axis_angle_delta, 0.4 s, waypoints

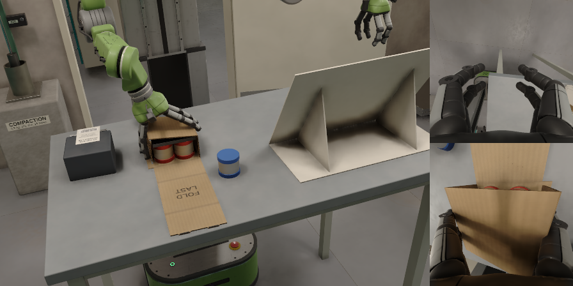R 312 -93 41, 3 33 -94, -7 -94 -33, 126, tips 18 -84 142, 18 74 147, -18 83 144, -18 -84 142. L 118 676 140, 0 0 -100, 100 7 0, 57, tips 19 36 146, 18 -36 146, -18 -37 146, -18 37 146. Base. Camera 1331 -252 635, -82 23 -52, 31 95 -8

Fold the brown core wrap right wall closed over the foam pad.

right position: -0.1 -0.6 -0.5; rotation: -0.99 0.14 0.00 3.0; thumb: 0.0 1.5 0.6; index: 0.0 -0.6 0.3; middle: 0.0 -0.2 0.2; ring: 0.0 3.5 1.1
left position: 0.0 0.0 0.0; gripper: 5.7; thumb: 0.0 0.0 0.0; index: 0.0 0.0 0.0; middle: 0.0 -0.1 0.0; ring: 0.0 0.1 0.0
base: 0.0 0.0 0.0
